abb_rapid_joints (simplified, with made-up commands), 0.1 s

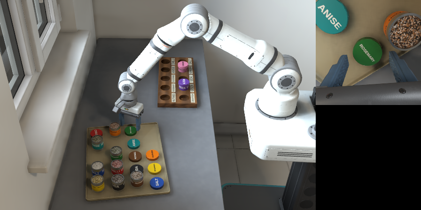R joints 0 54 90 -1 36 -68, 653 -7 42, -1 -1 -100, 93 -37 0, 66. Torso joints 530. Base. Camera 449 1318 1196, 5 -79 -62, -100 -7 0
MoveAbsJ [0.5,54.2,90.0,-0.7,36.2,-68.4], v10, fine, tool0;
g_MoveTo 66.0;
Set_torso [529.7];
Set_base [0.0,0.0,0.0];

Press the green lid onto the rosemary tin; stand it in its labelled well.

MoveAbsJ [0.2,54.8,90.0,-0.7,35.5,-68.1], v30, fine, tool0;
Set_base [0.1,0.0,0.0];
